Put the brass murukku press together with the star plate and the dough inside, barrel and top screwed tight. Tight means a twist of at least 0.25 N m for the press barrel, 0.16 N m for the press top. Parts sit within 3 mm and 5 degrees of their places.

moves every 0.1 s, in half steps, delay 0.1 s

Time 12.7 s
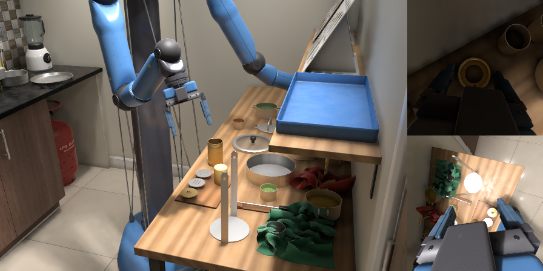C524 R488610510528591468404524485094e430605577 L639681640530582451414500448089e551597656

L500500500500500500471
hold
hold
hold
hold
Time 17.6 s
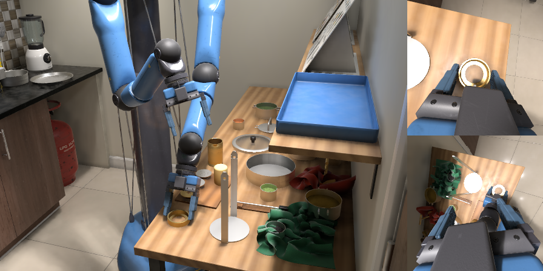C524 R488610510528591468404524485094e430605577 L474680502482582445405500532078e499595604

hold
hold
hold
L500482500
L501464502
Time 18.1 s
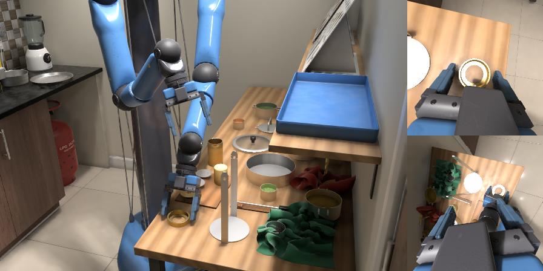C524 R488610510528591468404524485094e430605577 L474679502482582445405500532085e500596605

L507458512504494503500
L518456524507488505500
L537456551515478508500
L554458575523468513500
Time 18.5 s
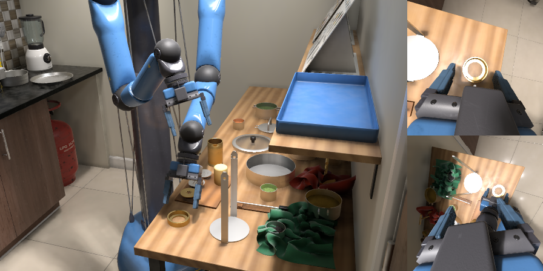C524 R488610510528591468404524485094e430605577 L477670506483584448403496525085e501599611

L565460590526462513500
R499502503500500500482 L568462595526460511500
R498516508502500504500 L569466597527458508500
R495536516506500506500 L570472601527456508500
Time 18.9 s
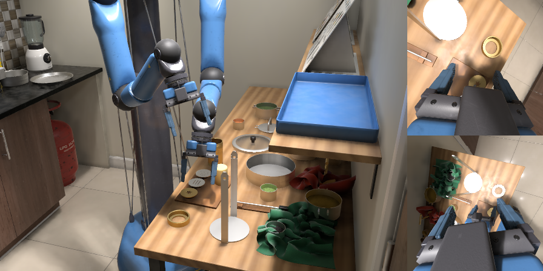C524 R488610510527591468404524485094e430605577 L492661526489591461401486495085e506605627

R493568529512500509500 L571480602525452509500
R491596541517500514500 L571486605525446509500
R488610550518500516500 L569494606525442509500
R486612551518500516500 L569502606525440509500
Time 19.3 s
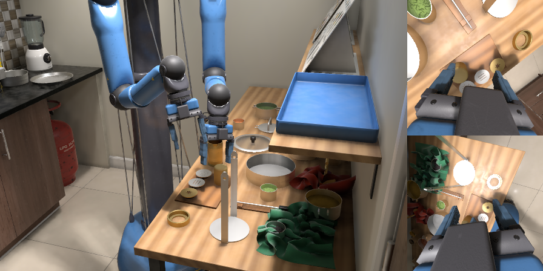C524 R486628517519596478402517487076e426606582 L508656548495597475412484455085e508607641

R485614552518500516500 L569510606524438507500
R486614551518500517500 L567514607522434504500
R487610548518500517500 L565516603522436502500
R489600542517500514500 L560514595519440501500
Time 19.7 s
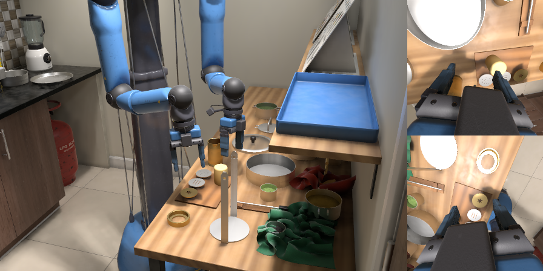C524 R483653529507599492401506489076e422607587 L523658572498600490444491418085e507607653

R492576532512500509500 L544512572515454499500
R494548519507500505500 L528508547510472497500
R498522508504500503500 L514504522505486497500
hold
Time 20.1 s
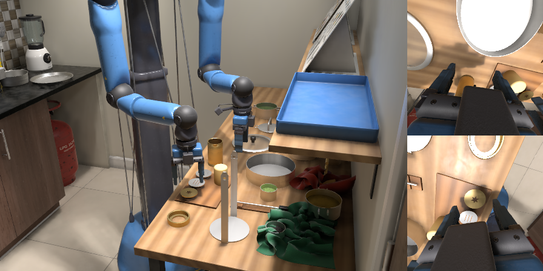C524 R482668535500600500401500489076e422607588 L532660585500600499471499404085e504607660

hold
hold
hold
hold
R500508500
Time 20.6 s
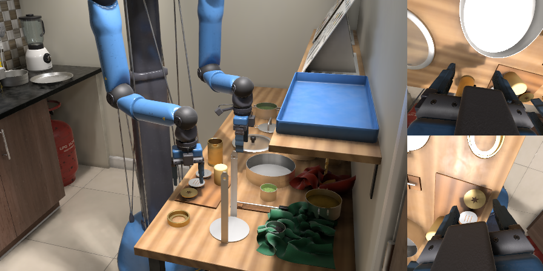C524 R482669535500600500401500489076e422607588 L532660585500600500471500404085e504607660

R500520500
R502536499
R502546499
R500540500
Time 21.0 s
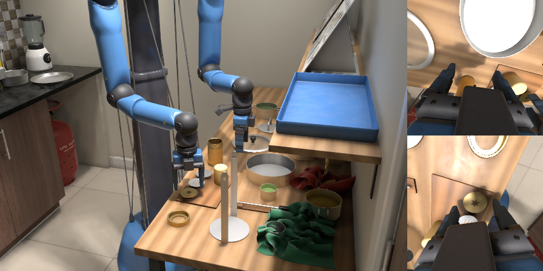C524 R482675535500600500401500489076e422607587 L532660585500600500471500404085e504607660

R500526500
R500512500
hold
hold
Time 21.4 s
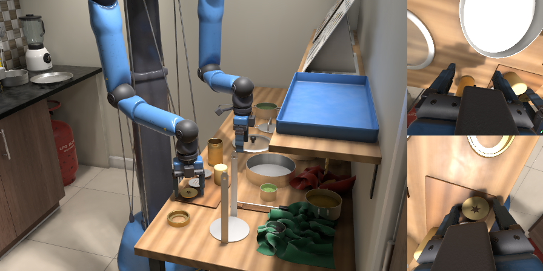C524 R482680535500600500401500489076e423607587 L532660585500600500471500404085e504607660

R500500500500500500474
hold
hold
hold
hold
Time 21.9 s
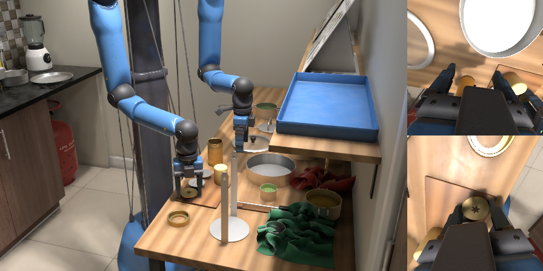C524 R482680535500600500401500489058e423607587 L532660585500600500471500404085e504607660

hold
R500496500
R500486500
R498474496500500500490
R494474476500498500500
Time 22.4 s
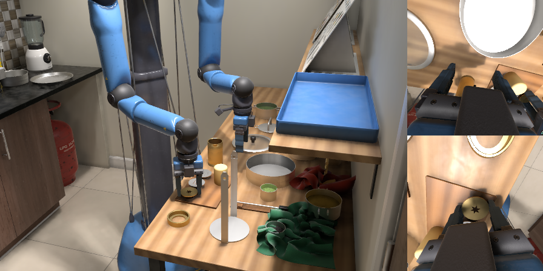C524 R482678535500600500401500489058e423607587 L532660585500600500471500404085e504607660

R490480448500494500500
R484486420500494500500
R481492401500494500500
R480498400498492501500
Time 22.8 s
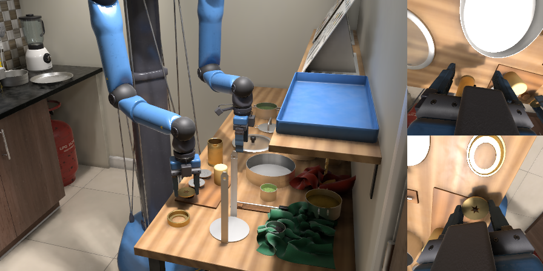C524 R480674524500600500401500486058e426606582 L532660585500600500471500404085e504607660

R480504408498492501500
R485508435
R492510464498498501500
R497506486498498501500
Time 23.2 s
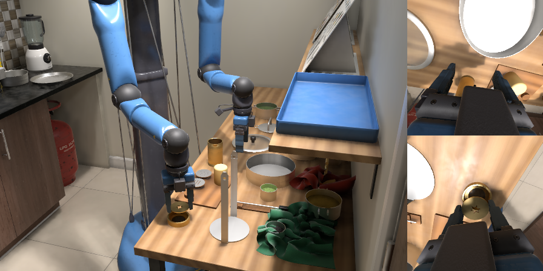C524 R475675505500600501402500481058e431603570 L532660585500600500471500404085e504607660

hold
hold
hold
R500502500
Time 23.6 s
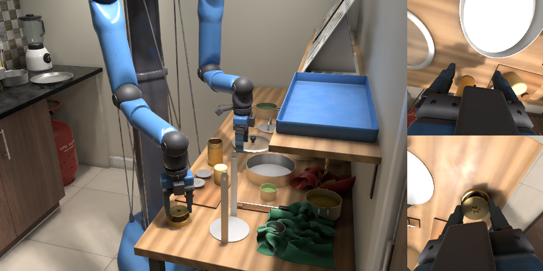C524 R475676503500600500402500480058e432603569 L532660585500600500471500404085e504607660

R498506501
R497510499502500499500
R497512499
R500510500
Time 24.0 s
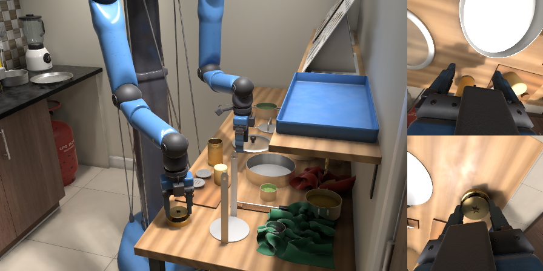C524 R474677503500600500402500480058e432603569 L532660585500600500471500404085e504607660

R500506500
R500504500
hold
hold
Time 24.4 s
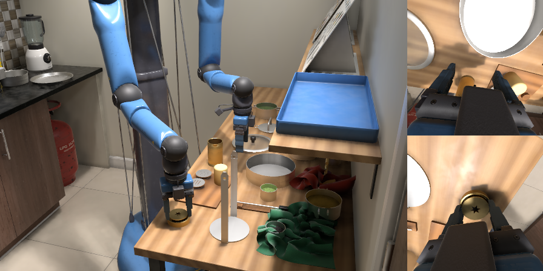C524 R474679503500600501402500480058e432603568 L532660585500600500471500404085e504607660

R500500500500500500515
R500500500500500500509
hold
hold
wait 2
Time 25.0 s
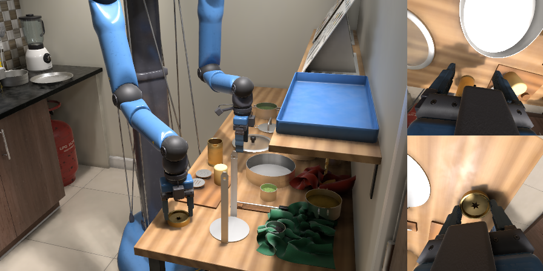C524 R474679503500600500402500480067e432603568 L532660585500600500471500404085e504607660

hold
hold
R498482501500498500500 L489496506500502500496
R497464499500492500500 L473490513500504500500
R489448497500466500500 L446480522500506500500
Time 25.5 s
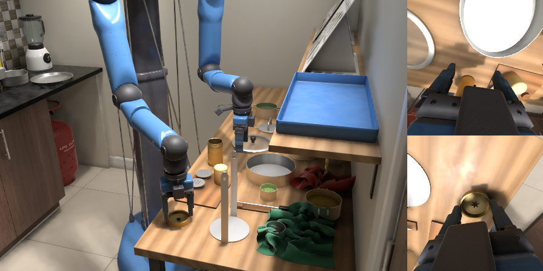C524 R474677503500600501402500480067e432603568 L531660586500600500471500404085e504607661

R478436494500434500522 L426472531500510500506
R469424489500412500500 L417468536501512502500
R465416485500400500500 L421472534501510502500
R463418486500398500500 L441482525499508503500
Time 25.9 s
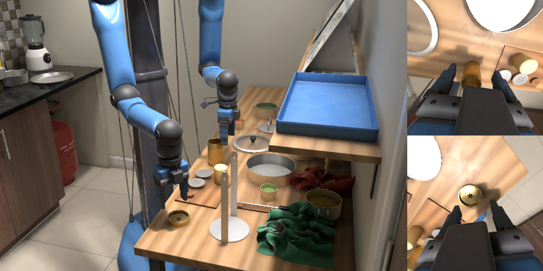C524 R470663501500600500421500439067e429604570 L517655592501600500464500407081e505605671

R466424487501404502500 L463494516499506503500
R474444489501426502500 L482500505
R485464492500454500500 L495500503
R494484497500478500500
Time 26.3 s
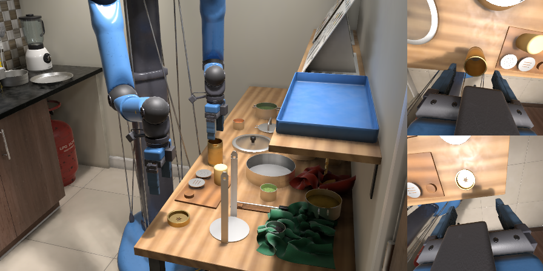C524 R463647499500600500478500402089e428604569 L508652596500600499460500408081e509603676

R497494499
R498498501501500502500
R500500500
hold
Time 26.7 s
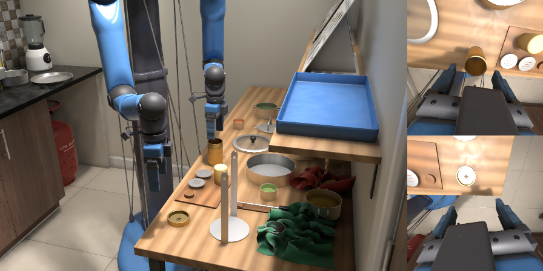C524 R462645498500600500488500401089e428603569 L508652596500600500460500408081e509603676

L499502498
L499510498
L500524500
L497544499
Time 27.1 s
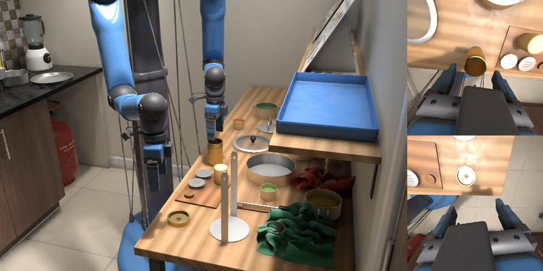C524 R462645498500600500488500401089e428603568 L507653596500600500460500408081e509603676

L497560499502500499500
L499566498
L500564500
L500548500
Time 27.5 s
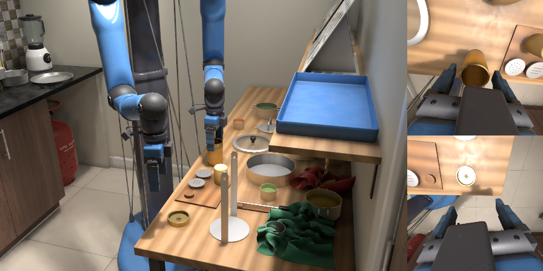C524 R462645498500600500488500401089e428603568 L507666596500600501460501408081e509603675

L500530500
L500514500
hold
hold
